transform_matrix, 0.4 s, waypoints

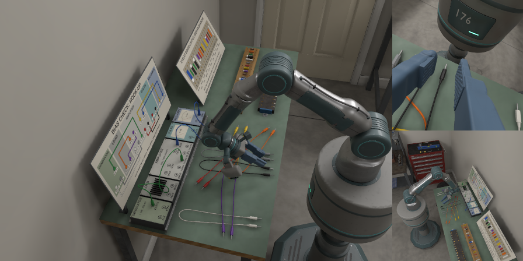R 377 34 107, -78 -17 -60, -24 97 4, 32. Base. Camera 252 995 1328, 26 -63 -73, -94 -33 -5
matrix: -0.577 -0.238 -0.781 0.377 -0.174 0.971 -0.167 0.034 0.798 0.040 -0.601 0.107; gripper: 0.032
base: 0.000 0.000 0.000

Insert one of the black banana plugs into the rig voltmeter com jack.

matrix: -0.378 -0.184 -0.907 0.361 -0.208 0.972 -0.110 0.020 0.902 0.147 -0.406 0.038
